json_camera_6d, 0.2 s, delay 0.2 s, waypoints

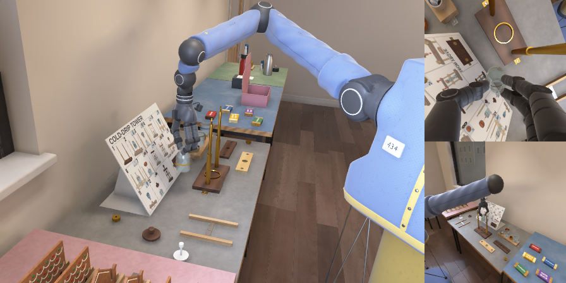R -109 20 1352, -6 92 39, 65 33 -68, 21, tips 0 -22 176, 15 21 177, -15 22 178. Base. Camera 744, 6 -91 -40
{"arm": {"position": [-0.109, 0.020, 1.352], "rotation": [0.759, -0.217, 0.614, 0.649, 0.332, -0.685], "gripper": 0.021, "thumb": [0.000, -0.022, 0.176], "index": [0.015, 0.021, 0.177], "middle": [-0.015, 0.022, 0.178]}, "base": [0.000, 0.000, 0.000]}

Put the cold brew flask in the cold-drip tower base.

{"arm": {"position": [-0.088, -0.021, 1.399], "rotation": [0.782, -0.213, 0.586, 0.621, 0.349, -0.702], "gripper": 0.007, "thumb": [0.000, -0.013, 0.172], "index": [0.015, 0.015, 0.175], "middle": [-0.015, 0.013, 0.176]}, "base": [0.000, 0.000, -0.001]}
